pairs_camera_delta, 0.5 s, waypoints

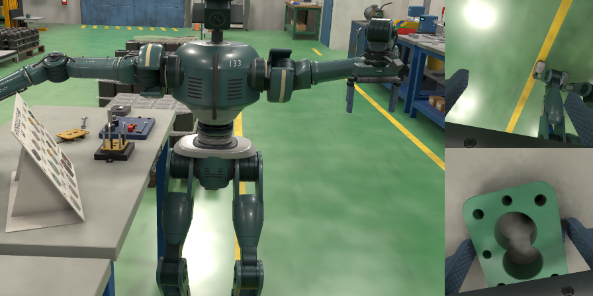R -827 61 1596, -11 97 23, -73 -24 64, 104. L 409 -111 1352, -2 94 33, -100 2 -10, 110. Base. Camera 623, 3 -94 -33

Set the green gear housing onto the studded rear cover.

R: position x=+0 y=+0 z=+0 grip=-45 | base forward=+0 left=+0 turn_left=+0.0
